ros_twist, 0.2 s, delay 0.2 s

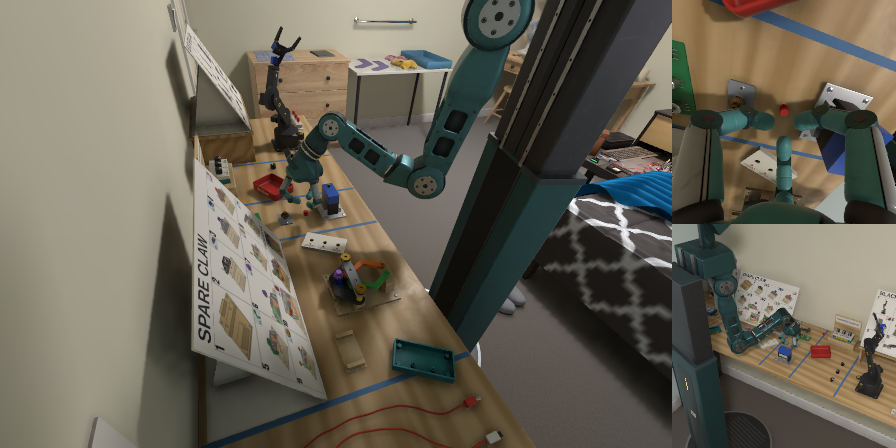R 422 -90 42, 0 0 -100, -100 -5 0, 25, tips 0 -21 136, 18 10 136, -18 10 136. Base. Camera 405 629 565, -8 -76 -64, -100 7 5

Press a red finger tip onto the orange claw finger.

twist: {linear: {x: 0.004, y: -0.003, z: -0.054}, angular: {x: -0.04, y: 0.02, z: 0.00}}
gripper: {position: 0.025}
thumb: {thumb_x: 0.000, thumb_y: 0.000, thumb_z: 0.000}
index: {index_x: 0.000, index_y: 0.000, index_z: 0.000}
middle: {middle_x: 0.000, middle_y: 0.000, middle_z: 0.000}
cmd_vel: {linear: {x: 0.000, y: 0.000}, angular: {z: 0.00}}
